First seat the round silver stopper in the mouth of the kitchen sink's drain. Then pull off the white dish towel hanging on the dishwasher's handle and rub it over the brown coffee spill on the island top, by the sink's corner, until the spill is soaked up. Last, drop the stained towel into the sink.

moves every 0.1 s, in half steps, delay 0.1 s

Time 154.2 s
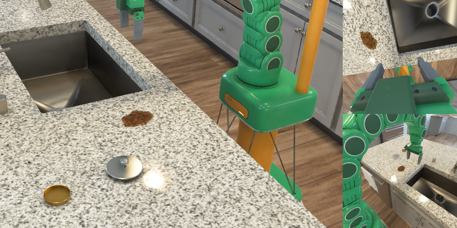C533 R472676649500600501450499587094e529586680

hold
R501502487499498501500
R503508465497496503494
R505518439496492504500
R506526415493490507496
R507530399490488510500
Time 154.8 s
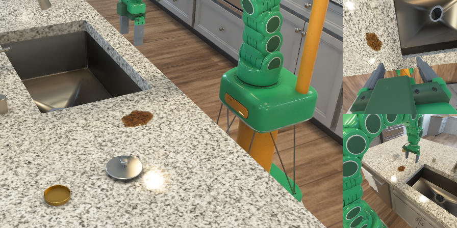C533 R473679639498600499447500585084e529588676

R509532388490486510495
R508534384490486510500
R511536381488486510495
R511538381488486510500
R509534382489486512496
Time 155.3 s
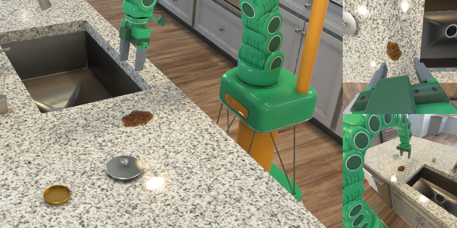C533 R476688609490599489437502577074e530593659

R509534382489486512500
R509534382488486510495
R511536381488484510500
R509534379489484512496
R508532381489486512500
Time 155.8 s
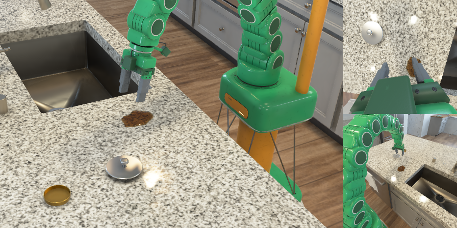C533 R479697578483596479427502568061e531602640

R509536382488486510496
R508532389488486510500
R507528399489488512500
R506524418490490510500
R504514443492492506500
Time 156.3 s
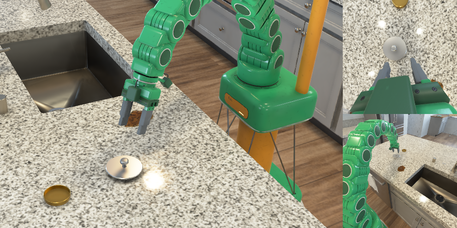C533 R481706548478593470419500559057e533614621

R503508467
hold
R500502497
R500500500499500501500
hold
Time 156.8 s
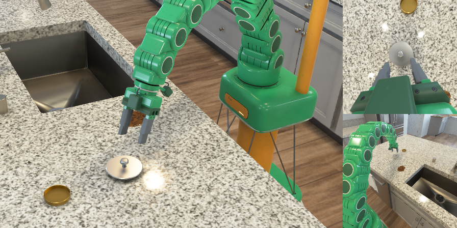C533 R482707542477591467417500556057e533617616

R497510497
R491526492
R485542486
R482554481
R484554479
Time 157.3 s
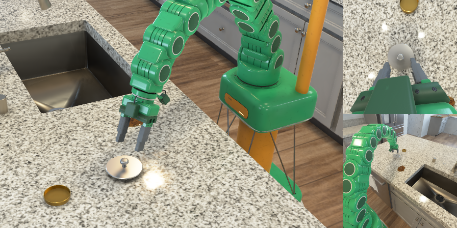C533 R480714540477591467417500556057e531621614

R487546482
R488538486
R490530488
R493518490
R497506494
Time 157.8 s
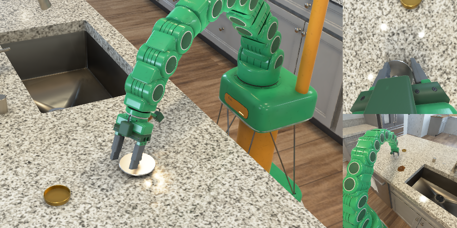C533 R476725536477592467417500556057e527630608

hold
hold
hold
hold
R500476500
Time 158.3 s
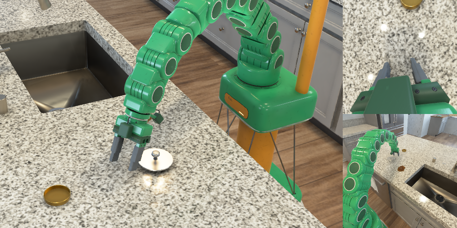C533 R476726536477591466417500556057e526631608

R506456503
R523448513500498500500
R546454527
R566472538501496499500
R573490542501494499500
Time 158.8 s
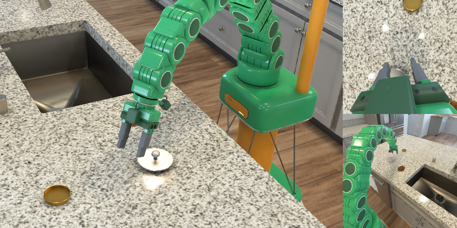C533 R483715540477591465417500556057e531623612

R560498535501494499500
R546504527
R523500513
hold
hold
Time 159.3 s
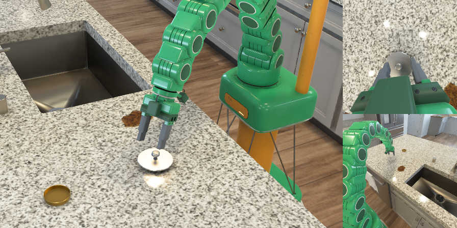C533 R495714546478591465415500553057e541616618

R500502500
R501504499
R507514498500498500500
R511526500
R514538500500498500500
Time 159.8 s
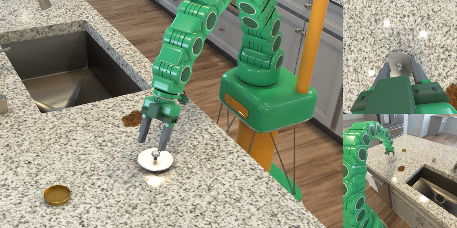C533 R495716546479591465415500552057e541616618

R513544498
R508538500
R504524501
R501512501
hold
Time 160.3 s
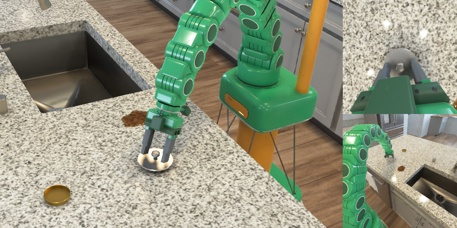C533 R498726546479591465414500552057e541621615

hold
hold
R500498500500500500460
R500498500500500500460
R500500500500500500460
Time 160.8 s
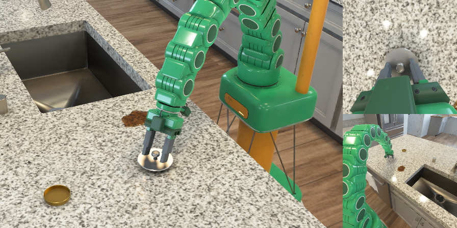C533 R498726546479591465414500552043e541621615

R500500500500500500464
hold
hold
hold
hold
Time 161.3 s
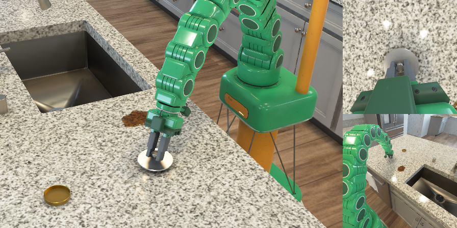C533 R498726546479591465414500552022e541621615

R500478511
R498454528
R487442551500504500500
R475446573501508499500
R455464595501516499500
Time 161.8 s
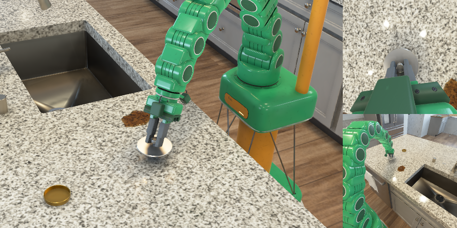C533 R496717554478591465415500553022e542615621

R438486609501522501500
R431500614501524501500
R428502617503524500500
R427500618501524499500
R428502617501526499500
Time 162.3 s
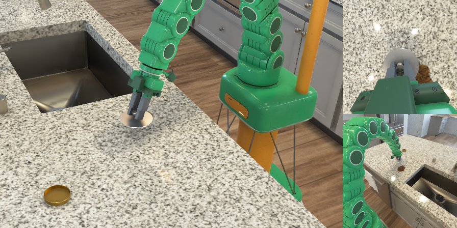C533 R479713583472591470427500568022e536609640

R430504618503526500500
R430504618503524500500
R429502620501526501500
R430500618501526501500
R428500617501526501500
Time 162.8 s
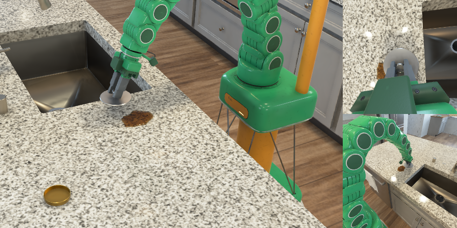C533 R461714614467591477444501583022e526607657

R427500618501526501500
R427502618501524501500
R427508615501524501500
R425524608501524501500
R422542603501522501500
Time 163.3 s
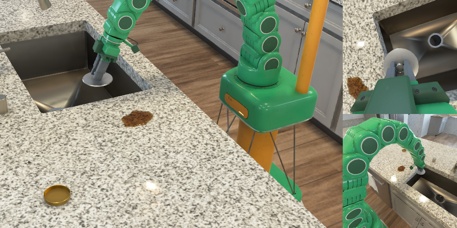C533 R442716644463591485463500593022e515608673

R422562591501520501500
R425578580501518501500
R429586573500516503500
R429592570499516501500
R426590567500516503500
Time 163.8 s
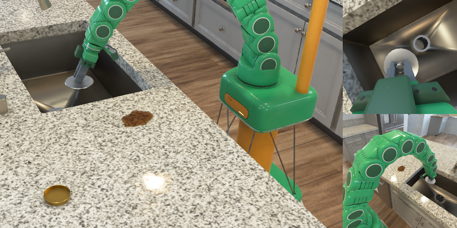C533 R422735666461592491479500598022e496621682

R426590567501516501500
R434584564501514501500
R441576557500512503500
R455556542500510503500
R471542531
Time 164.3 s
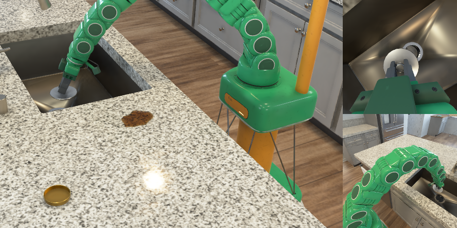C533 R404757682460592496491500600022e476641690

R485520516
R496508507500502500500
hold
R500500500
R499502501
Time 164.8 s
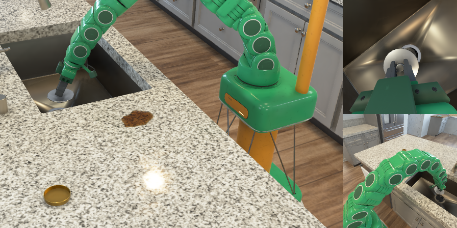C533 R401760685460591497493500600022e473647692

R495518509
R491536519
R485556527
R480568533
R480572533500500503500
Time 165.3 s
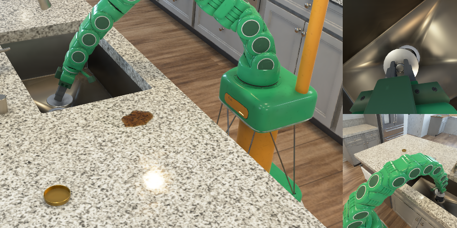C533 R398770689460592497493500600022e469653695

R484574532
R491564521
R497550509
R501536501
R501526501
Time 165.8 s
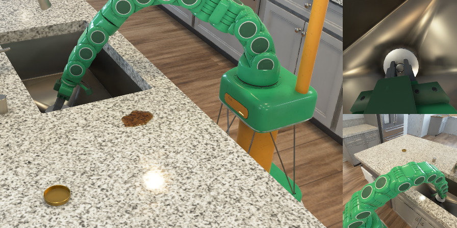C533 R395787695460591497493500600022e462668700

R500518500
R499514499
R500508500
R500506500
hold
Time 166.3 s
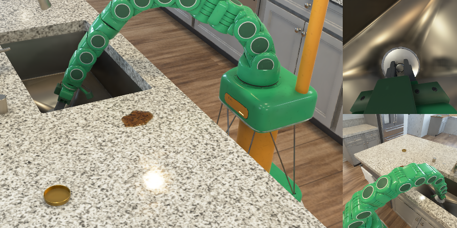C533 R395790695459591497493500600022e461672700

hold
R500500500
hold
hold
hold
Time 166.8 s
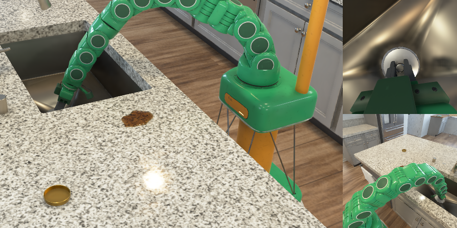C533 R395790695459591497493500600022e461672700

hold
hold
hold
hold
hold
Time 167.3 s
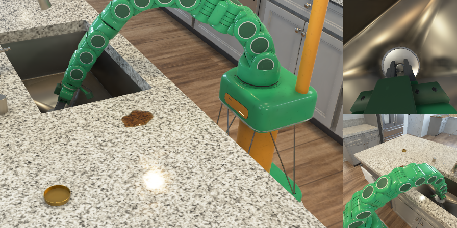C533 R395790695459591497493500600022e461672700

hold
hold
hold
R500500500500500500526
hold
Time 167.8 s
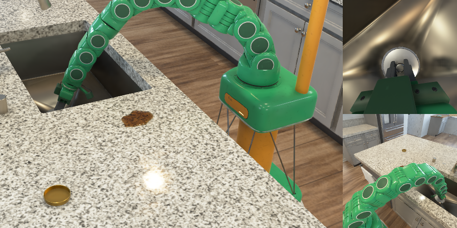C533 R395790695459591497493500600022e461672700

hold
hold
hold
hold
R503478500
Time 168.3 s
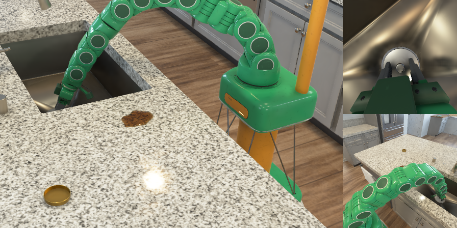C533 R395790695459591497493500600048e461672700

R507454498
R515426492
R526412481500498500504
R540402463500494500500
R554402449500492500506
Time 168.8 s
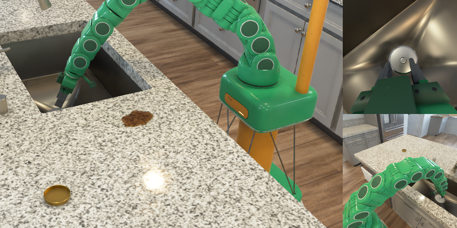C533 R400773692458591497492500600052e467659699

R563404439500490500500
R563406436500490500504
R562404434500490500500
R563408436499492499503
R563404436497492500500
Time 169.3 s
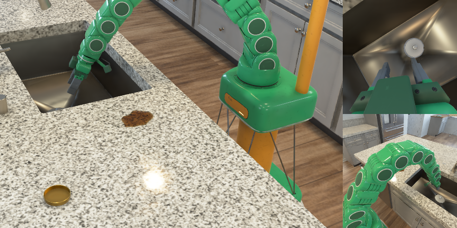C533 R416747676456590493484499599064e484635689

R566408436499490499503
R573412431500490500500
R577416430500490500500
R586430430499490499500
R586446432499492499500
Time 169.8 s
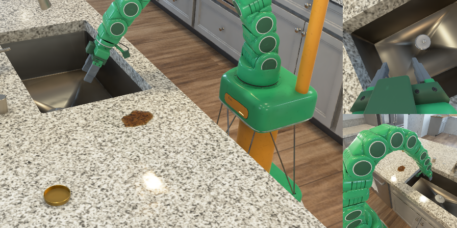C533 R435724659455589489476500597066e507615680

R557472457
R521488484499498499503e513488507
R503498497e492498523
Re489500520
Re492500517
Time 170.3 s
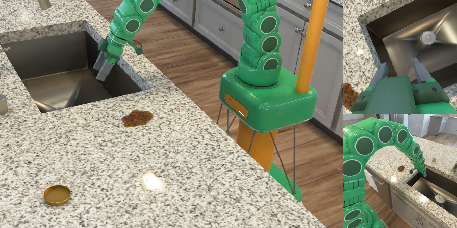C533 R444718652456589487473500596069e518608677

Re492500517
R506498497e498500514
R540490475501496501500e529488492
R580482447501494501500e567478464
R604488433500494500500e585476448
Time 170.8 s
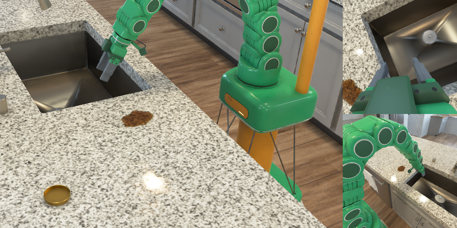C533 R448717650456589487472500596069e519607679

R613496433499494499500e590482445
R614500432499494499500e592488446
R614506434499494499500
R615504433499492499500
R614502434500492500500
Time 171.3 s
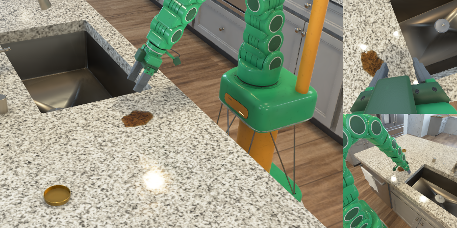C533 R479716631455588484467500594069e544603664

R615504433501494499500
R614504432500494497500
R614504432499492499500
R615504433499492499500
R616504436499494499500
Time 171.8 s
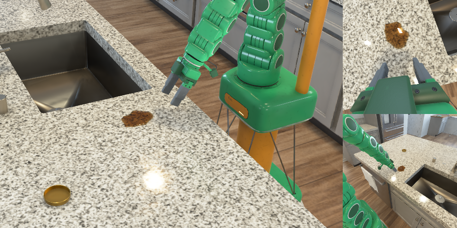C533 R510717613455587481461500592069e571604651

R617504434499494499500
R616504436500494497500
R614504437501494499500
R616504436500494500500
R614504434499494499500e574508482
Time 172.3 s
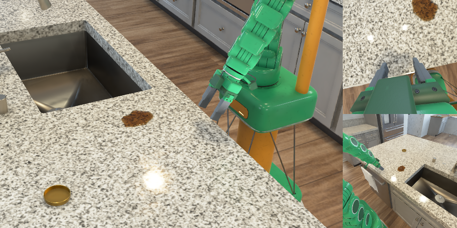C533 R540718596455587479456499590069e599607643

R613506433499494499500e555504480
R611512432499494499500e549506472
R605522429499494499500e550518462
R601532428e555530453
R595548425501496499500
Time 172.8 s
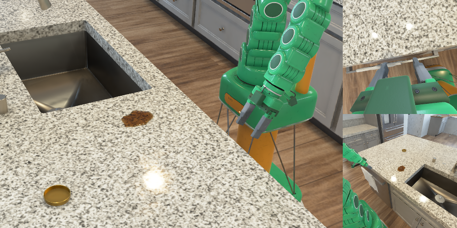C533 R569721578456586476452500588069e617611636

R587562425
R574574427
R566582427
R541590439
R515588449
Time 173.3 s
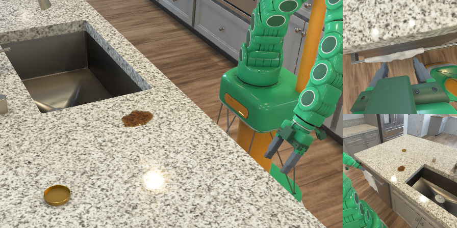C533 R589740559456586476451499587069e633627619

R495574468
R488550481
R493528490
hold
hold
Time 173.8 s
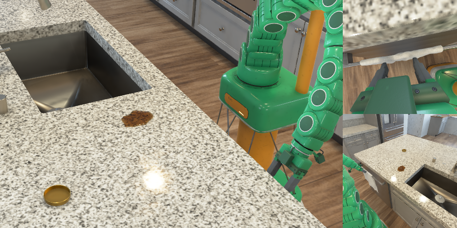C533 R588754552456587476451499587069e633641608

R500498500
hold
R497502500
R494504497
R494506497
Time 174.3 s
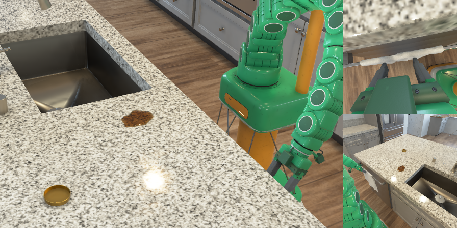C533 R588754552457587476451500587069e633641608

R494506497
R494506497
R494504497
R494504497
R493504496
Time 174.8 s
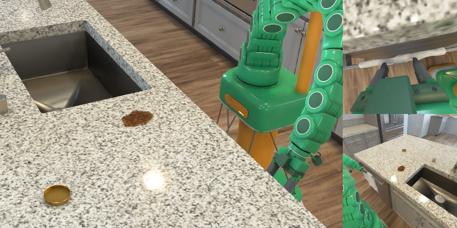C533 R587756551457587476451500587069e632643607

R493506496
R494506497
R496506499
R497506497
R497506497
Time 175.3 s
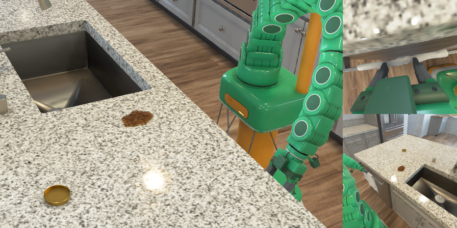C533 R585757551457587476451500587069e631644605

R496506499
R496506499
R496508499
R500500500
hold
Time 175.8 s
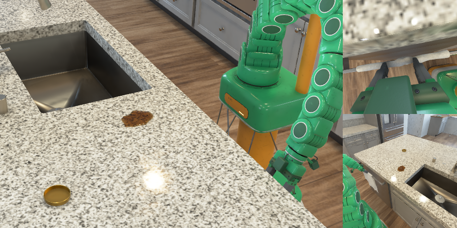C533 R585758550456587476451500587069e630645605

hold
hold
hold
hold
R500502500
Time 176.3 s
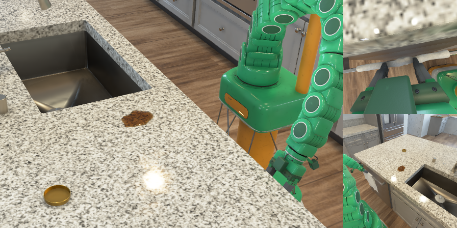C533 R585758550457587476451500587069e630645605

R497504500500500500490
hold
R496504502500500500490
R497504503499500499490
R497504503499500499490
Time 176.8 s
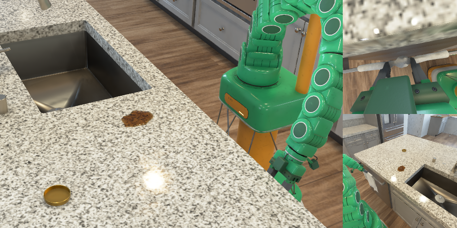C533 R584758550456587476451500587050e630645605

R496504502500500500490
R497504500500498500490
R497504500499498501490
R497504500499500501490
R497504500500500500490
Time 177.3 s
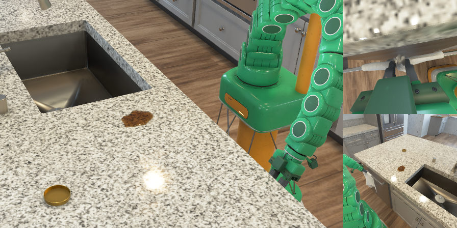C533 R584758551456586475451500587026e631645605

R496504502499500499490
R496504502499500499490
R497504500500500500492
R497504500500500500495
hold
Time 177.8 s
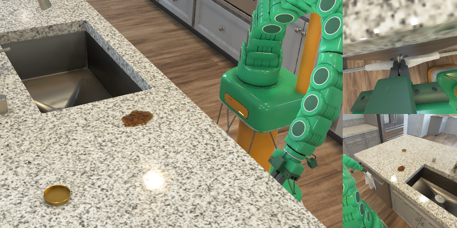C533 R584758552456586475451500587004e631645606

R499504499
hold
hold
hold
hold
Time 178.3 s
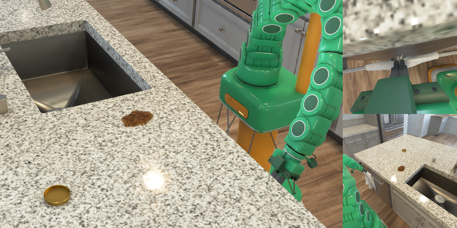C533 R584758552456586475451500587004e631645606

hold
hold
hold
hold
hold
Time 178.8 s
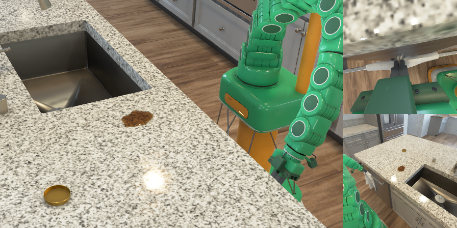C533 R584758552456586475451500587004e631645606

hold
hold
hold
R509482505
R520458511
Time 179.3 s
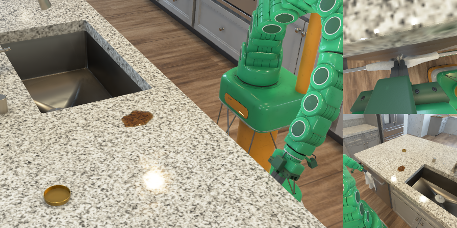C533 R584758552456586475451500587004e631645606

R526430516500498500500
R523410519500496500500
R513394518501494501500
R502380513501492501500
R495372511503492500500
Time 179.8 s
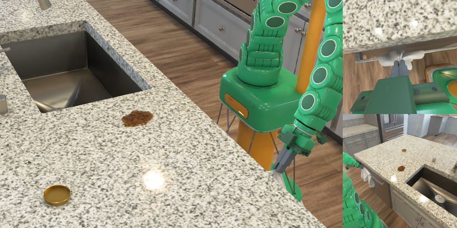C533 R589735556457586473447501585004e632629617

R489372512503492500500
R489372509500490500500e459412558
R488370510501490501500e458416559
R489368509500490503500e462422558
R486370509500490503500e463428556
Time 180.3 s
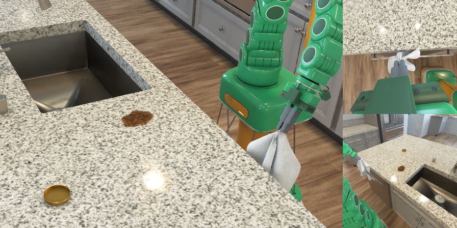C533 R587701559461587470440500580004e622605632

R482372510500490500500e459432558
R472376518503490500500e455438554
R454384523503492500500e442442553
R433396530501494499500
R409424538503496497500
